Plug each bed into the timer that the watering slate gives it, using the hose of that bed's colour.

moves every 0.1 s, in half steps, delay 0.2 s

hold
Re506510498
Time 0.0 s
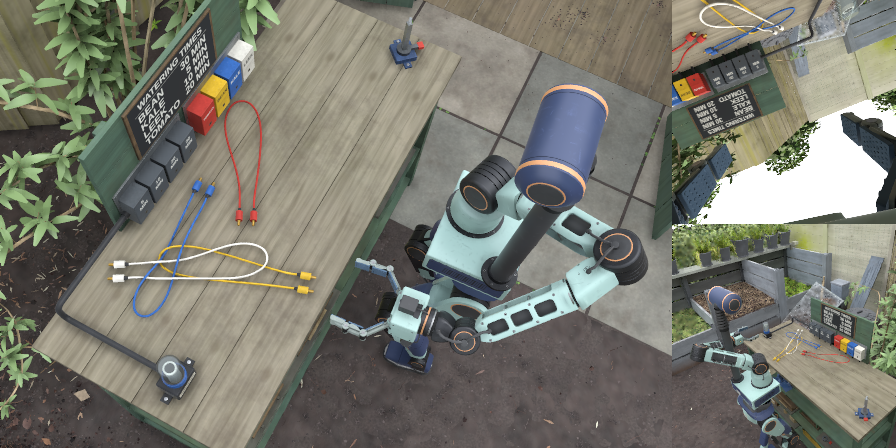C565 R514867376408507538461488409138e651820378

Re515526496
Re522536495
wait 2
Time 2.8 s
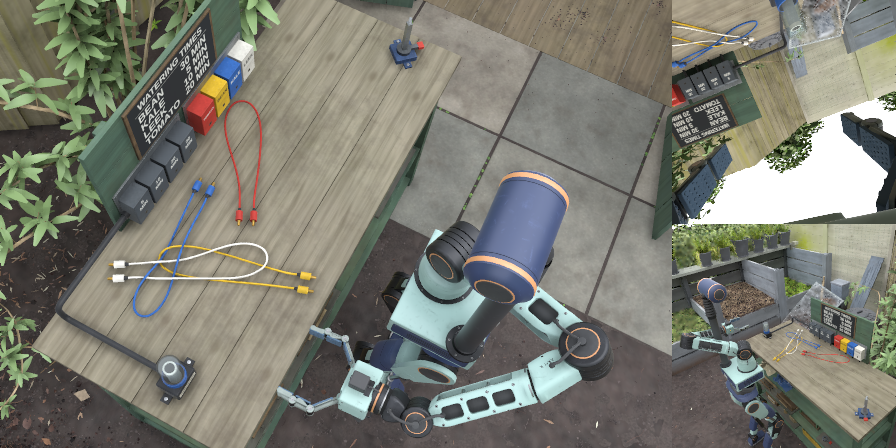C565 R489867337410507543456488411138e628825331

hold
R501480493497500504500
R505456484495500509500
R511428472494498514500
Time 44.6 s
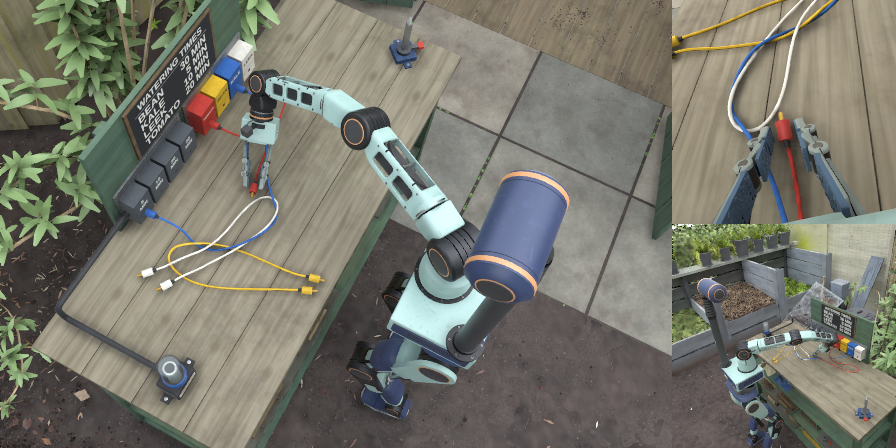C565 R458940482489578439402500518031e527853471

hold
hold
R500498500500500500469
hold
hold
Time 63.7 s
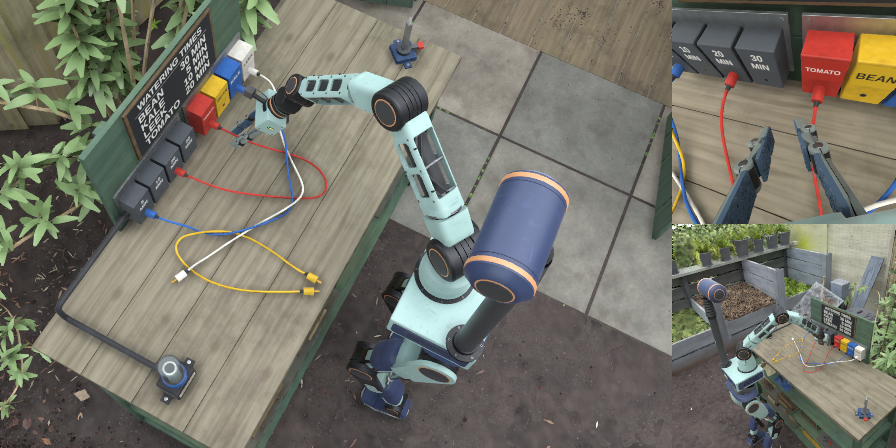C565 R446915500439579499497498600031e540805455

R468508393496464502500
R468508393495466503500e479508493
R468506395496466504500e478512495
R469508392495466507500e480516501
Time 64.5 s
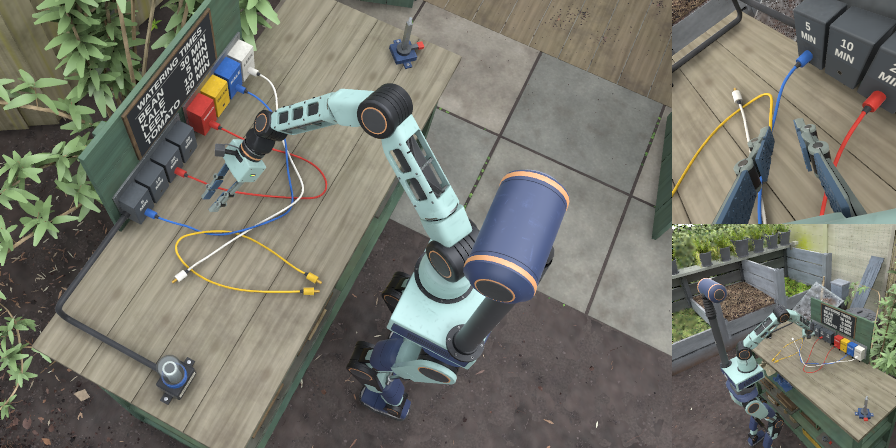C565 R432918452445575464447501585031e532808453

R467524401496486506500
R472534420497494504500
R476542438
R481538462
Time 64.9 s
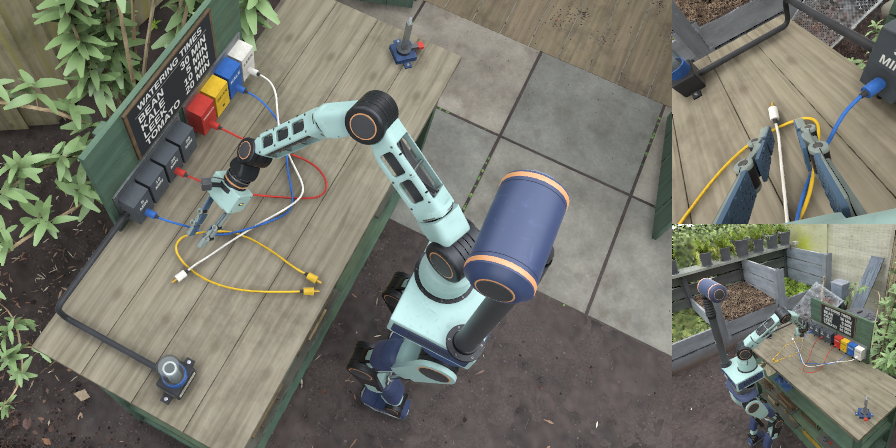C565 R425922429447571453433500575031e525814452

R488530484
R496514496
R499504498
hold
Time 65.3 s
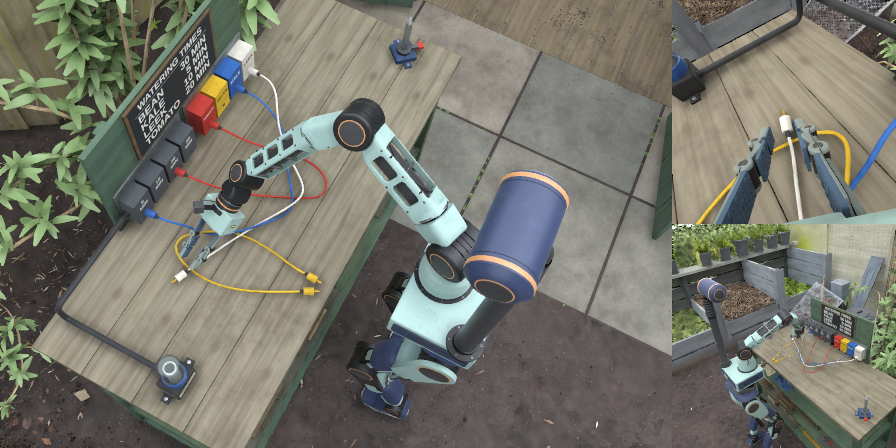C565 R420930419448571452433500574031e520820452

hold
hold
R494506496
R487512491
R484522486
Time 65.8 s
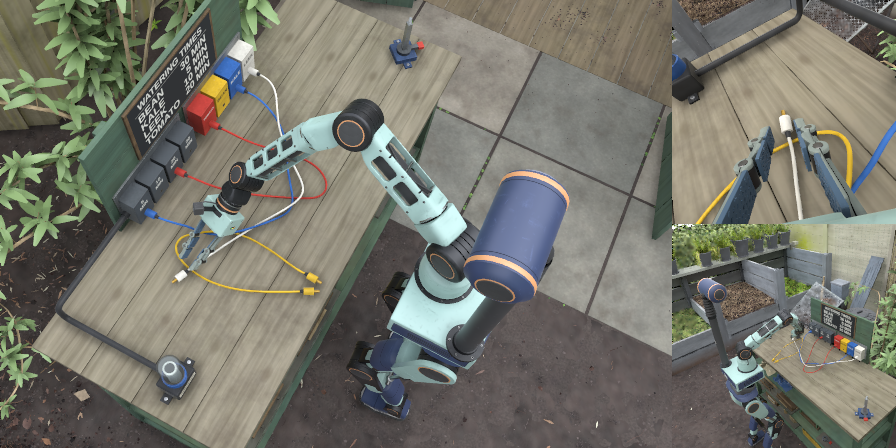C565 R420931419447570452433500574031e520820452

R483530484
R483534488
R487536487
R489528492
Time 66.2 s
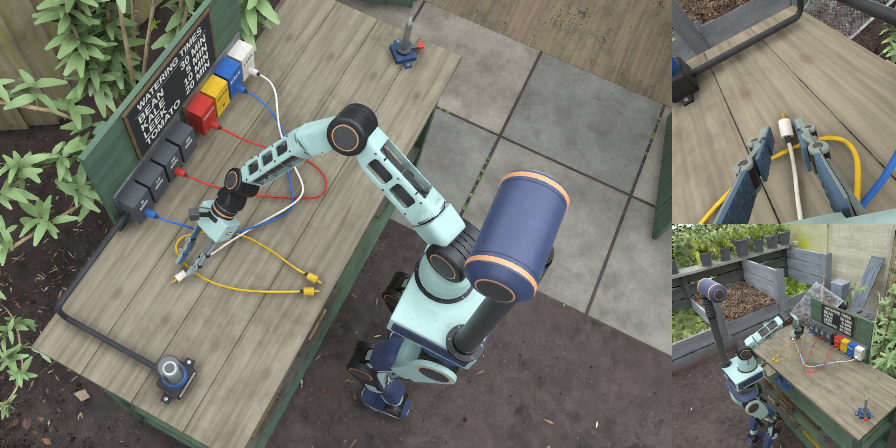C565 R417935417447571452433500574031e516825451

R495520494
hold
R499502498
hold
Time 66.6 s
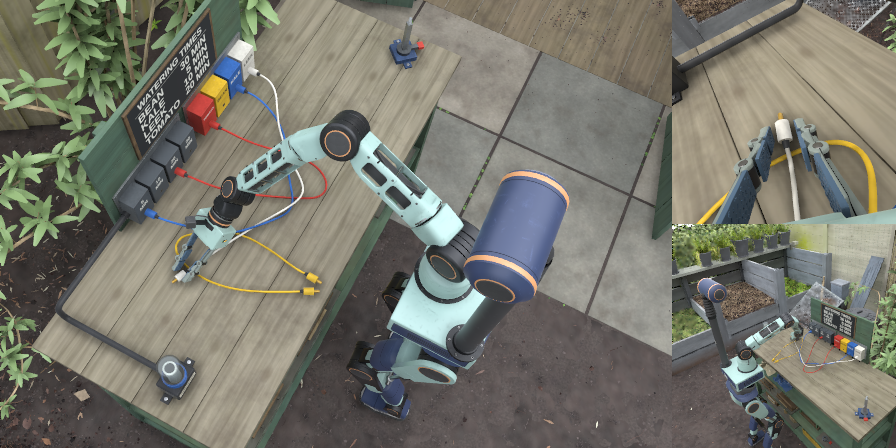C565 R415942415448571452433500574031e513830451

R500500500500500500469
hold
hold
hold
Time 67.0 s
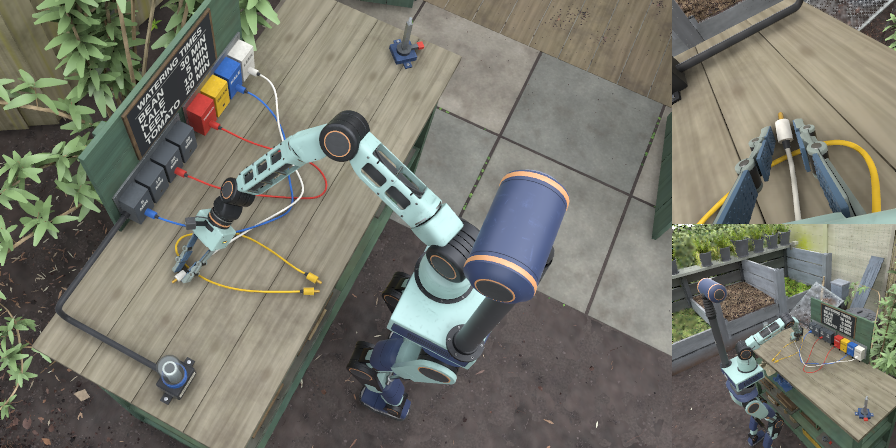C565 R415942414447570452433500574025e513831451

hold
hold
hold
hold
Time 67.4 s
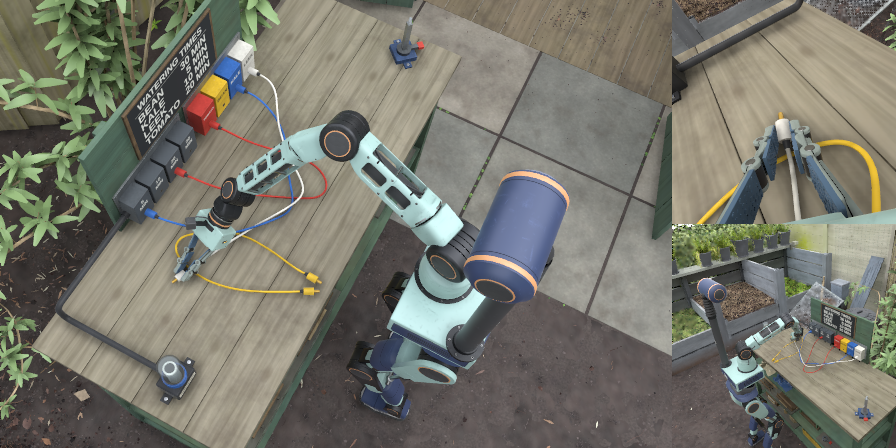C565 R415942414447570452433500574018e513831451

R501482502
R500462504500502500500e507466488
R504442512500510500500e520446486
R505428520500522500500
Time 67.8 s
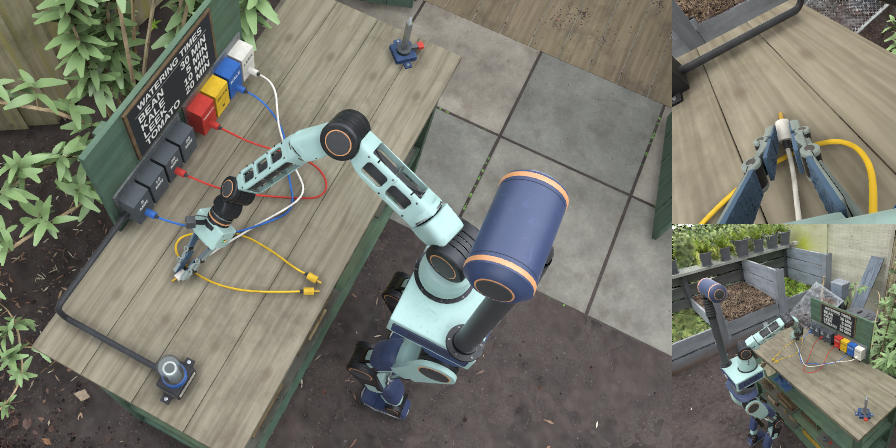C565 R415939415447570453433500574018e514830451

R504428536500542500500
R503438547500556500500
R504456558500560500500
R507470568500560500500
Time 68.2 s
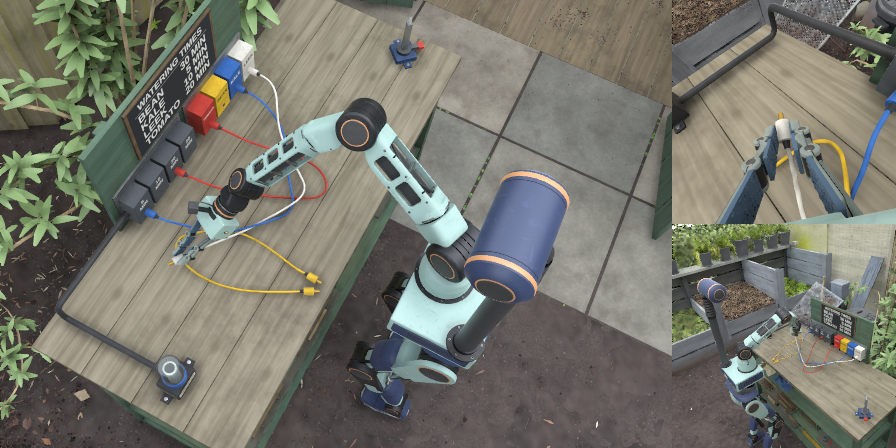C565 R415925421437570467453500588018e521817450

R508484574500562500500
R505492578500564500500
R500502578500564500500
R495512576500560500500e480532505
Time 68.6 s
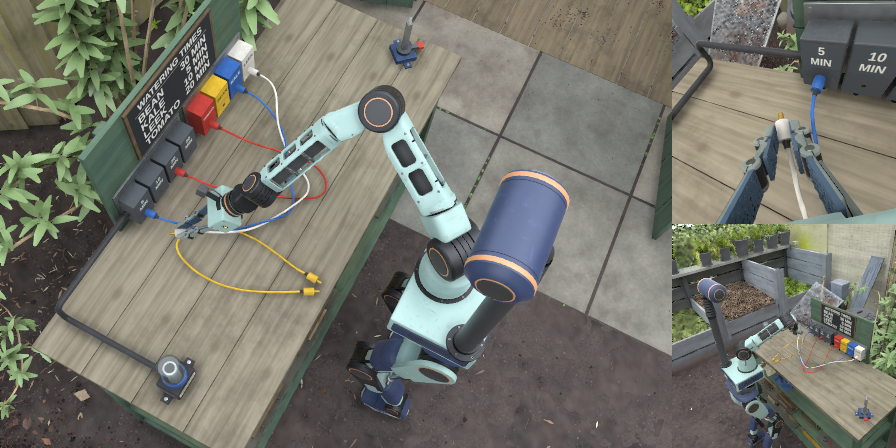C565 R417919436429571499498500600018e532818461

R485524574501554502500
R478532569501544502500
R475534548502526499500
R477530529502510499500
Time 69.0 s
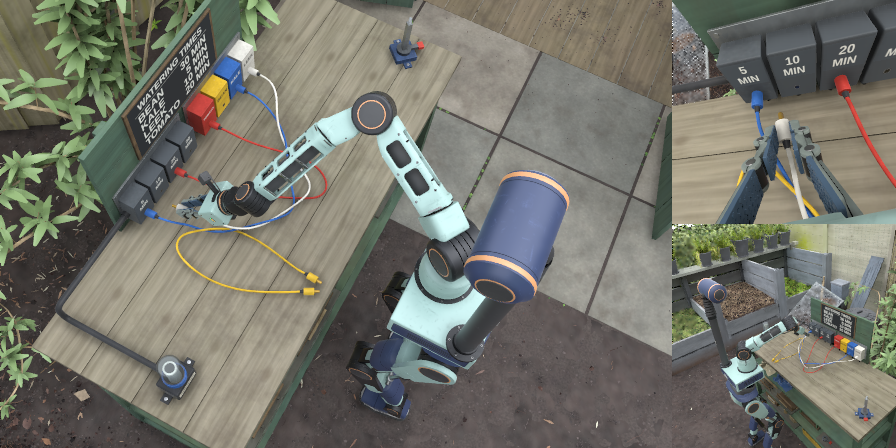C565 R415923452435571528540501592018e529825463

R485518514
R494506505
R498500501
hold
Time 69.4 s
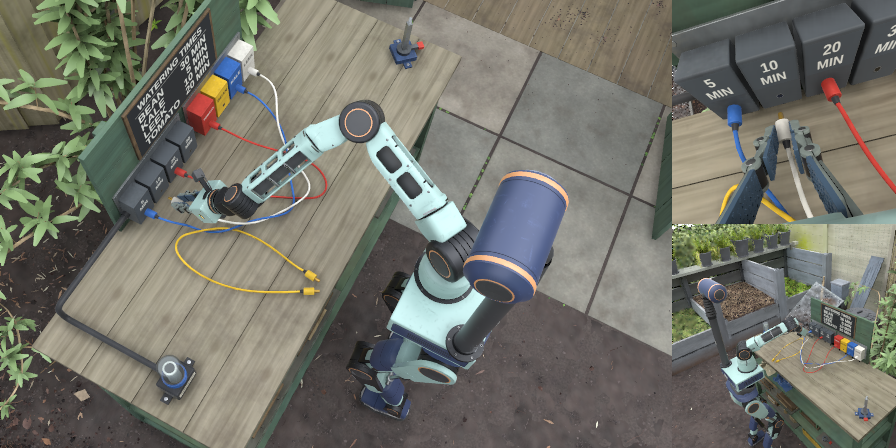C565 R411928458438571533547500588018e523831462

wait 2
R497496504
R494492510
R489490514500502500500e501502502
R487492513
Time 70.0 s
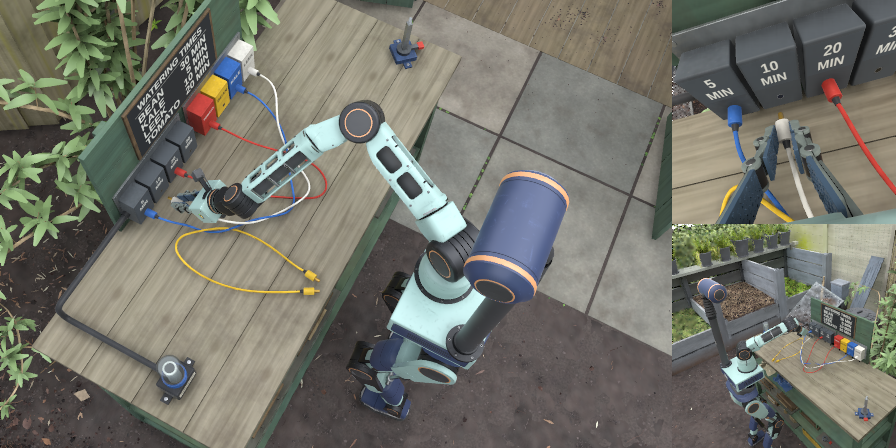C565 R411928458437570533547500588018e523831461

R487496511
R488498508
R489498505
R489500505
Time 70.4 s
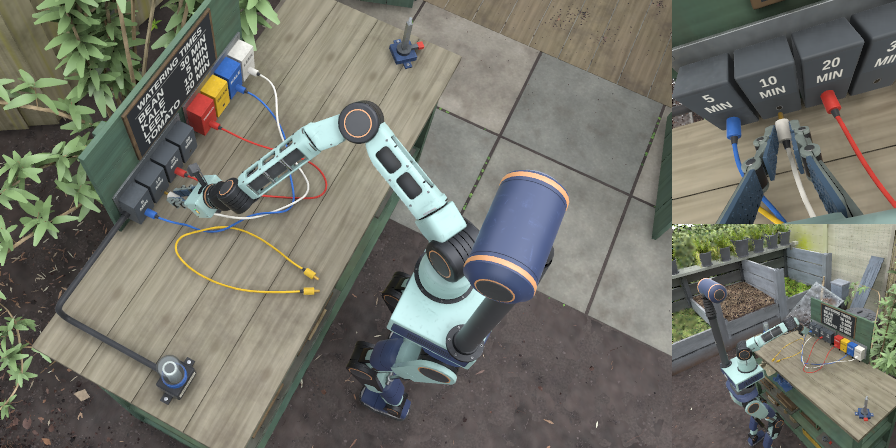C565 R408926461438571534548500588018e523832461

R489500505
R487500506
R485498510
R478498515501500502500
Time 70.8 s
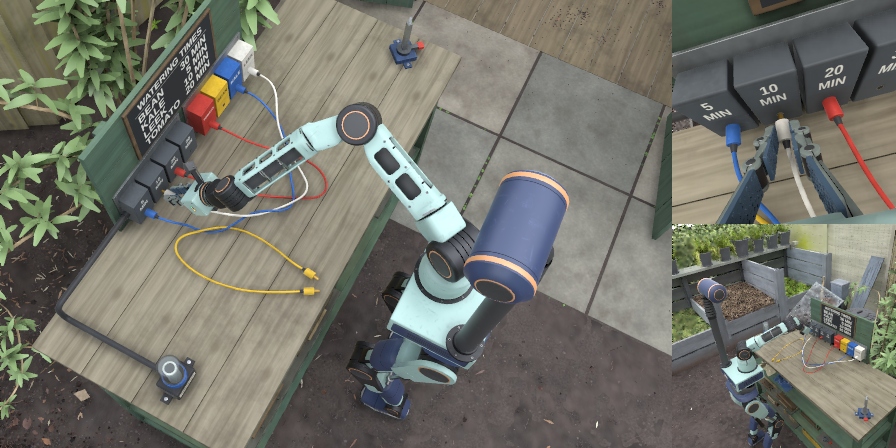C565 R406926462438571534547500588018e521832461

R470498521503500505500
R468498525505500506500
R460496528506500508500e489522501
R460496531507500510500e490524503
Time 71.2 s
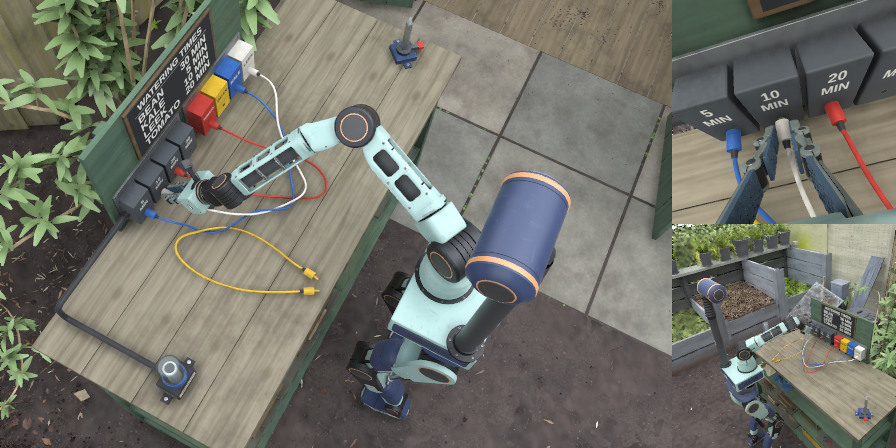C565 R404926463438571533548500588018e520833460

R467496528
R469496527
R477496520503500505500
R486498512502500504500
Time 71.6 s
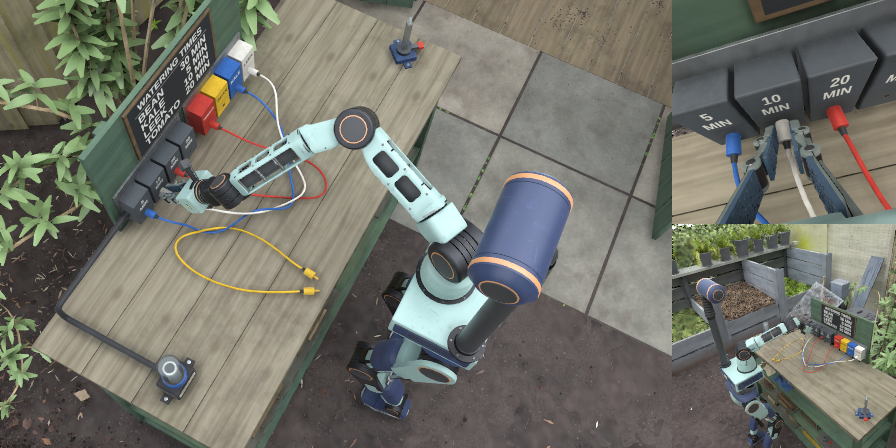C565 R403926464438570534547500588018e519835460

R494498505501500502500
R502500499500500500500
R502500499
hold
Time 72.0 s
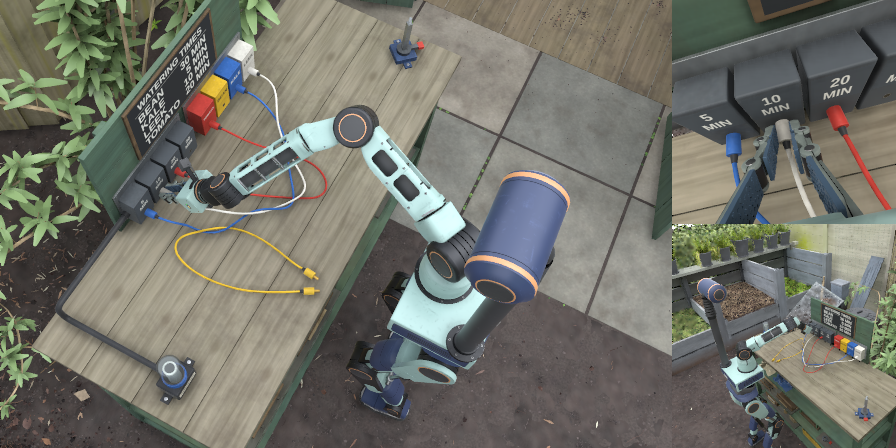C565 R403926464438571534547500588018e520834460

R502500499
hold
R502500499499500498513
hold
hold
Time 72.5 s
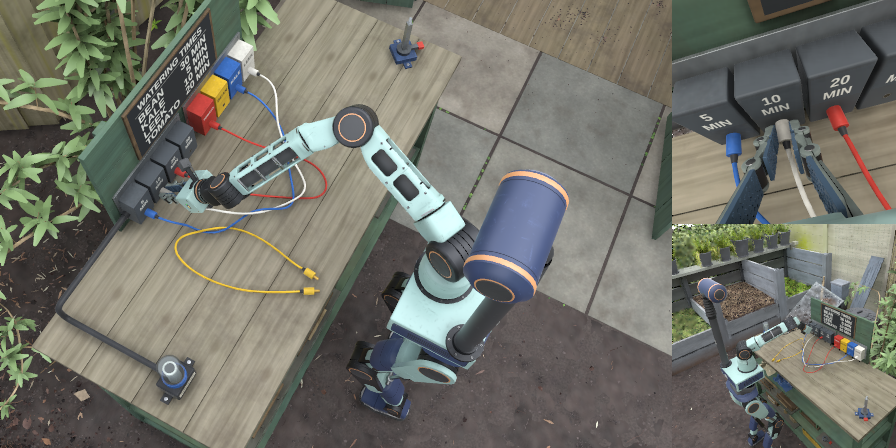C565 R403926464438571534547500588018e520833460

hold
R502498499
R511488495
R523478489498502501500e519480506
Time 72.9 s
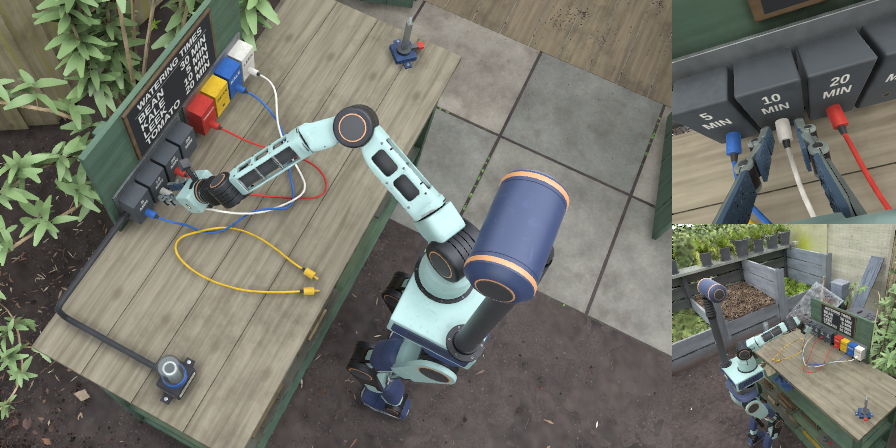C565 R403926463438571533547500588031e520833460

R542468477496504500500e531466509
R559464471488510499500e538456508
R565472468476524496500e537460506
R565482468462536494500e532470506
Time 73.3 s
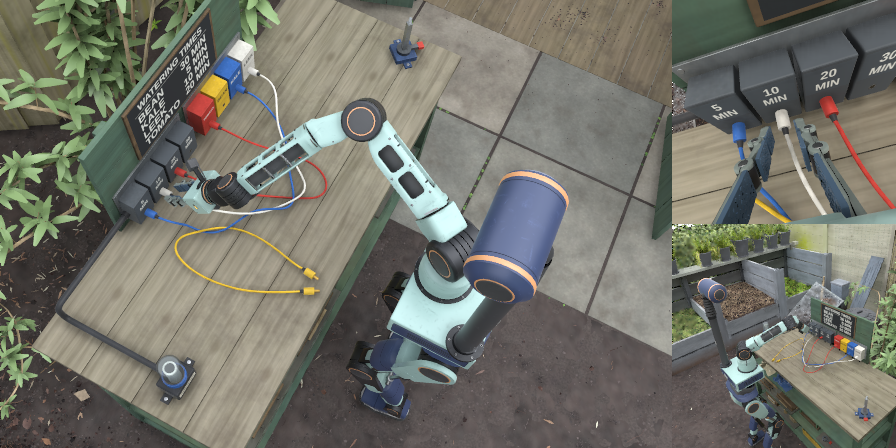C565 R410921460439572533549502587031e524828461

R553490472456544493500e524482508
R545494478458546492500e515492508
R540498478459548489500e510500506
R539498481461550488500e507502505
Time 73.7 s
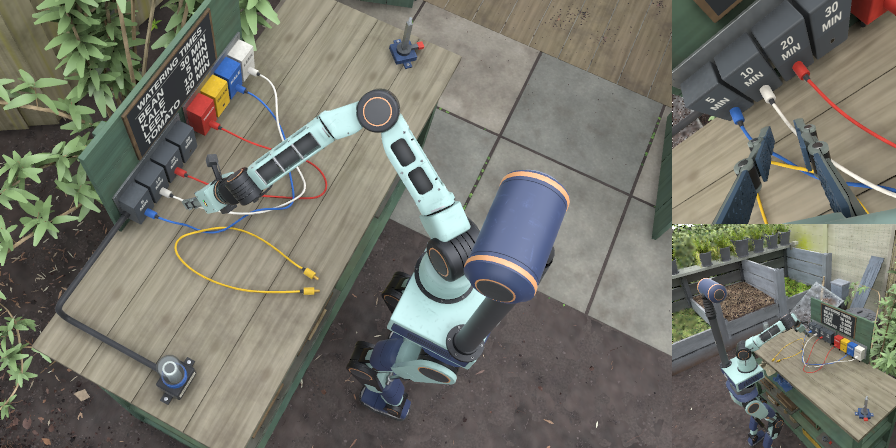C565 R423916453450582527571521567031e531821462

R539496481463552489500e504502503
R541498480467554487500e501502502
R539500481470552484500
R539500481471554483500
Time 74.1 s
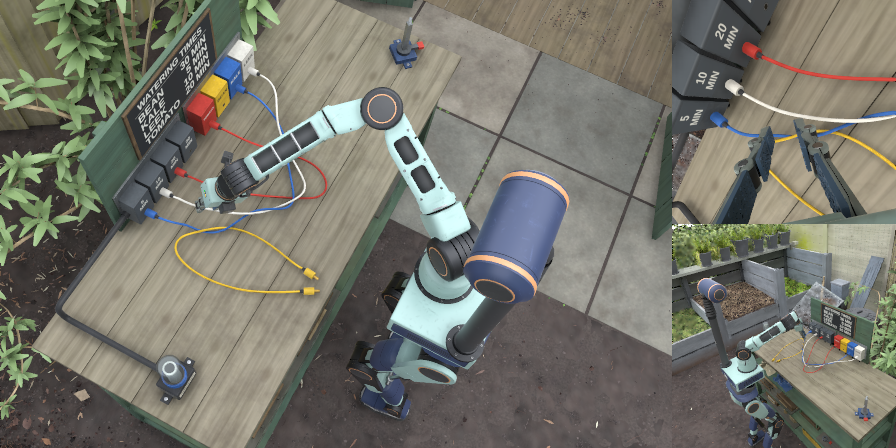C565 R432916449466592518592529527031e533821464

R538500481474556484500
R539500481476554483500
R539502481479554479500
R539502481482556478500
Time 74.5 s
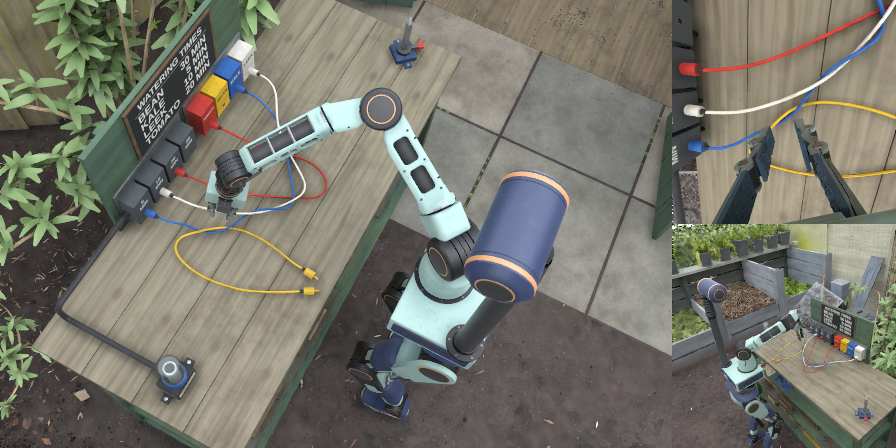C565 R440916445483598509597518482031e532821463

R539504479484556477500
R539504481486558476500
R540504482489556474500
R539504481493554472500
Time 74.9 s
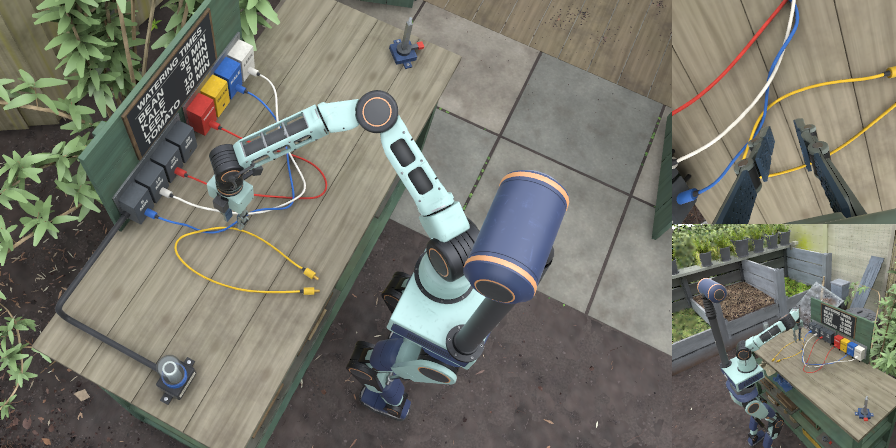C565 R449916440502600498581498441031e530822462

R539506481495556471500
R539506481497554472500
R539508481500554469500
R539508481501554466500
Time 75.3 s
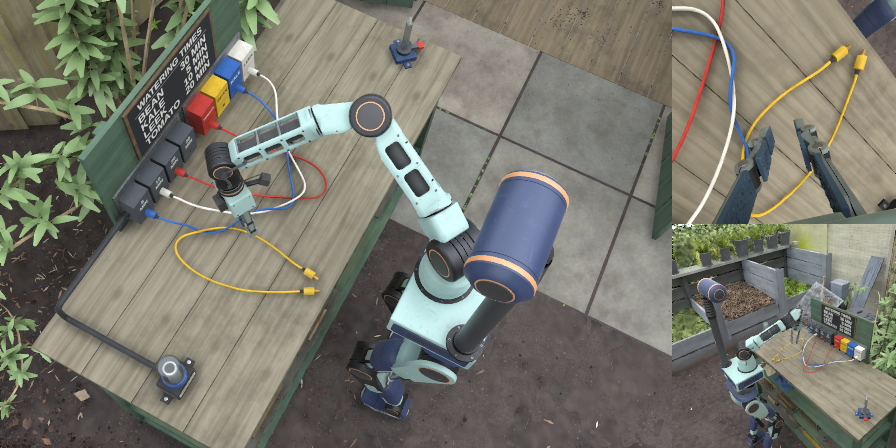C565 R458917436519597488547480414031e527823460

R537508480504552467500
R539508481507552465500
R539508481509550464500
R541510480510548462500
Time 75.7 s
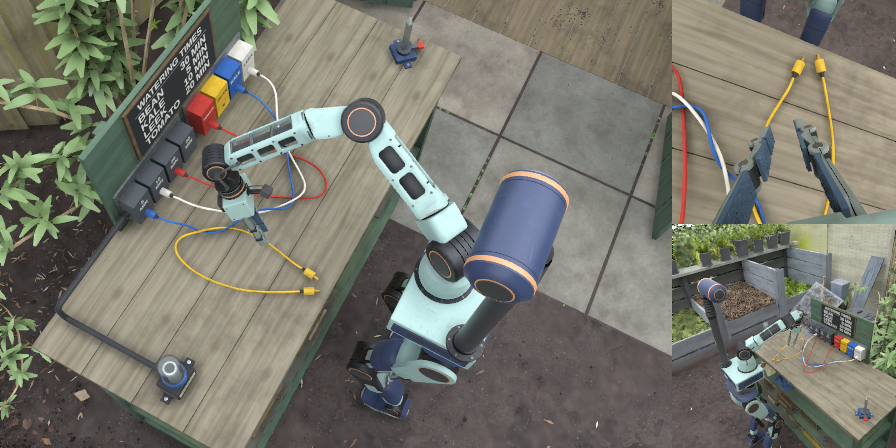C565 R467919432536591479503476403031e523825458

R547514477512546461500
R552520474515542463500e495524509
R557528472513532471500e509526522
R557534472506520481500e512516521
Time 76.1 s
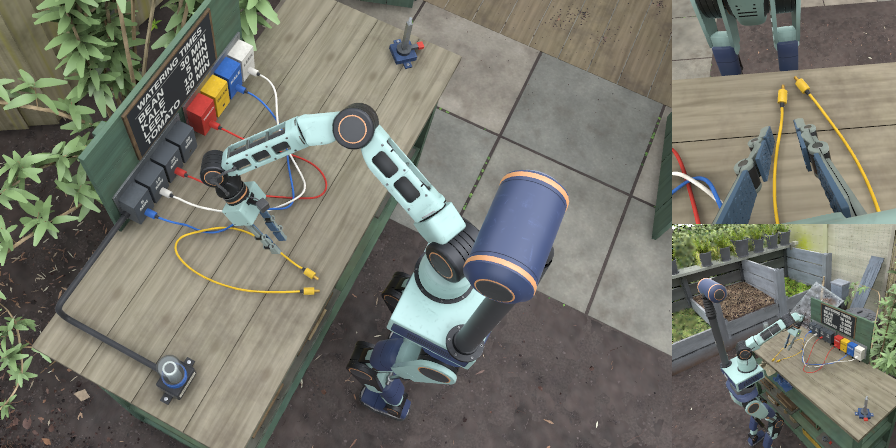C565 R476922427552580470462490408031e519828456

R543532479503510492500e509508513
R522526487501502497500
R509516496
hold
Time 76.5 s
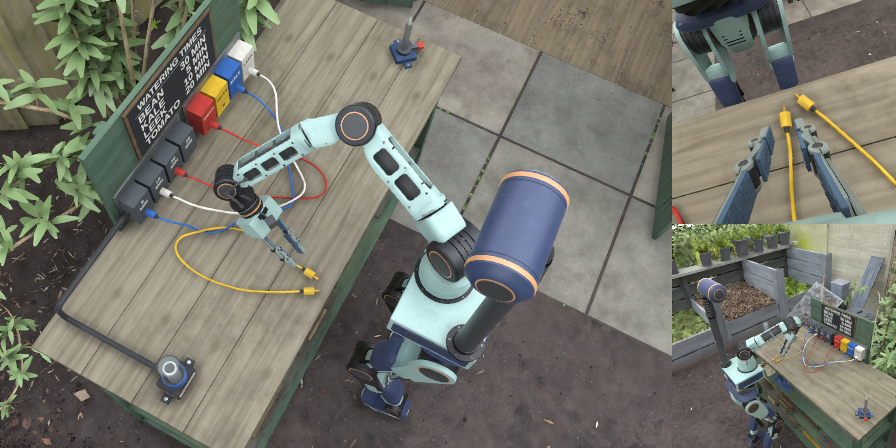C565 R487928421557576467450500414031e521831460

hold
hold
R507506496
R513514491500502500500
R519524488500506500500
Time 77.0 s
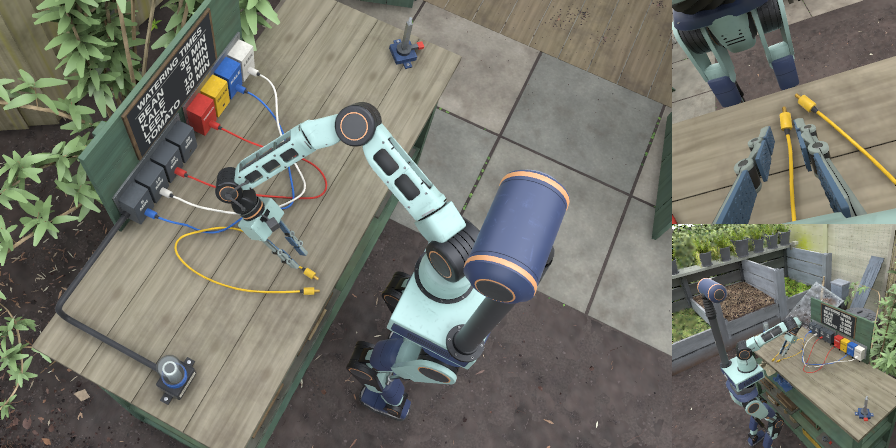C565 R488930421557575467450500413031e521832460

R521530488500510500500
R519534488
R515536490
R512532492501502502500
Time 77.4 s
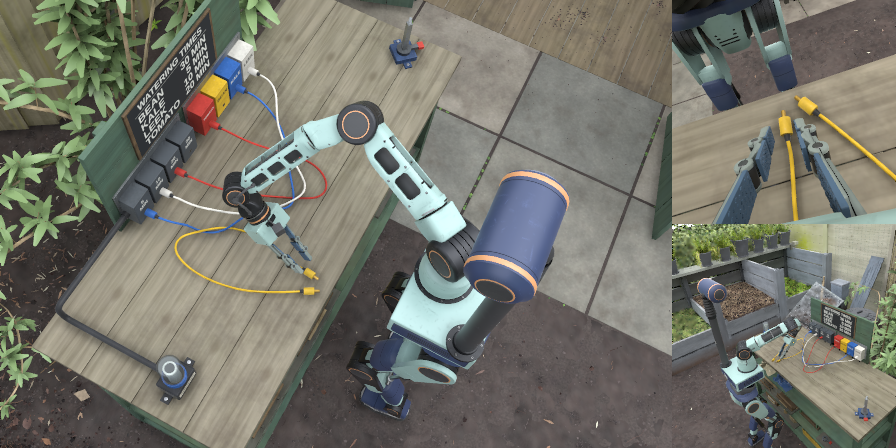C565 R491935419556575465447500415031e523833462

R507522496
R504510498500500500500
hold
hold
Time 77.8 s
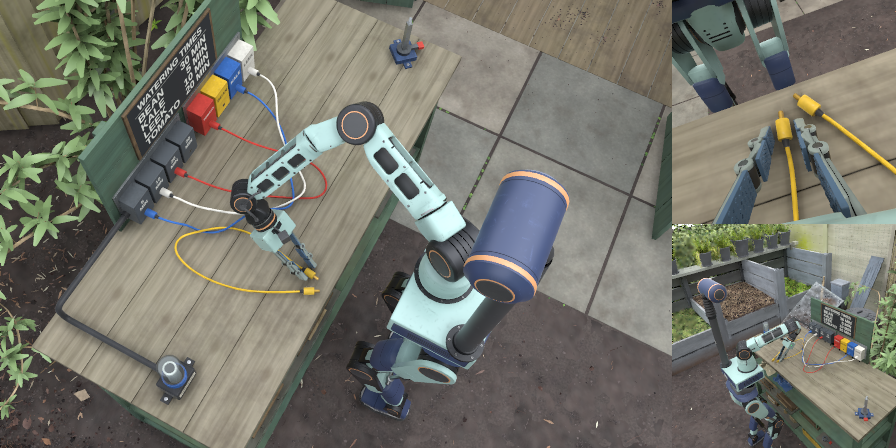C565 R494941417555576464445500416031e523835463

R500500500500500500469
hold
hold
hold
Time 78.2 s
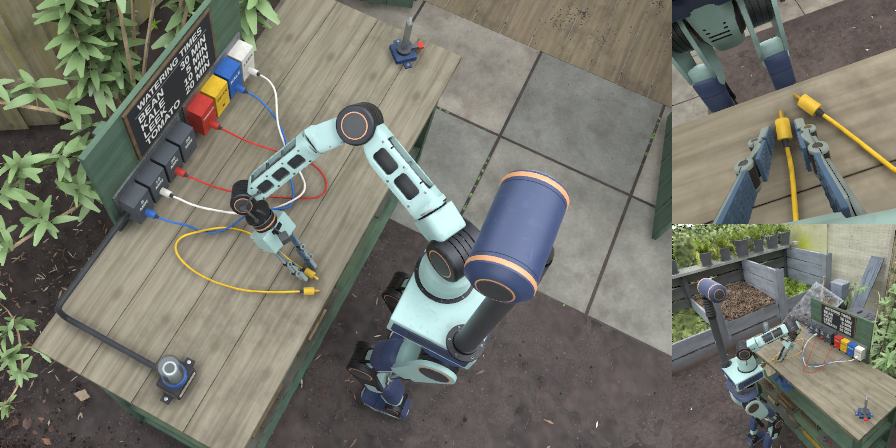C565 R494942417555576464445500416029e522836463

hold
hold
hold
hold
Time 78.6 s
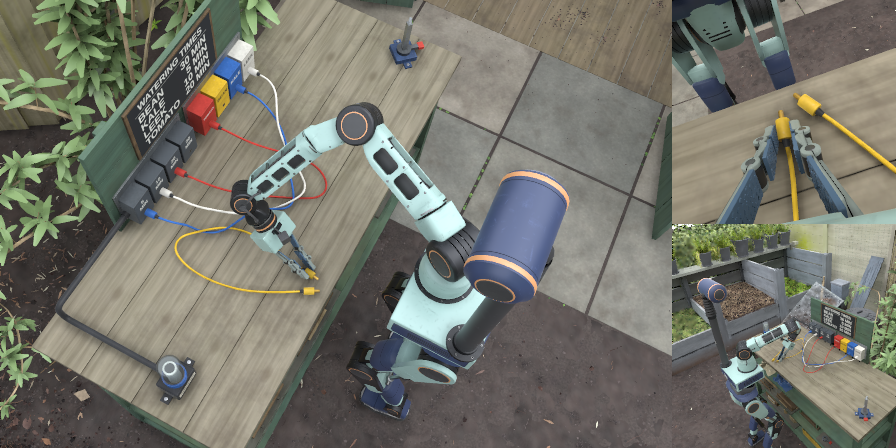C565 R494942417555575464445500416019e522836463

R497484504
R491468509
R478456524500492500500
R467450541500480500500
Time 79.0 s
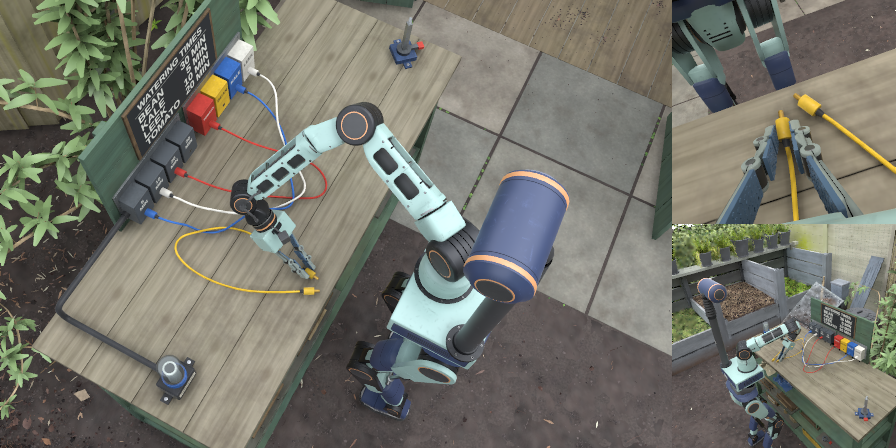C565 R494940417555575464445500416018e523835463

R459456549500462500500
R459466549500448500500
R464478545502440499500
R468484543502436499500
